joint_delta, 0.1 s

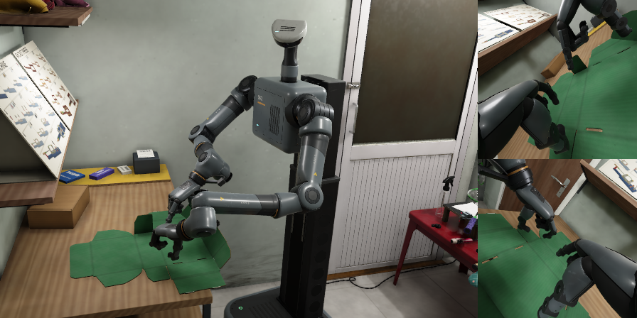R joints 45 18 -74 97 5 -78 79, 522 111 91, 12 2 -99, 98 18 12, 71, tips 17 -13 122, 29 106 124, 6 44 75, -13 41 67. L joints 18 32 -9 85 75 -61 -59, 624 231 54, 23 -21 -95, -48 82 -30, 25, tips 18 -18 109, 27 -77 112, 6 -44 74, -13 -40 66. Torso joints 727. Base. Camera 974 1405 807, -43 -84 -34, -89 45 4

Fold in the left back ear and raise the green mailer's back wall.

R498471497448510515504499t500500500i500499500m500500500r500500500 L496490527480506540493502t500502499i500500497m500500501r500500500 B500500500
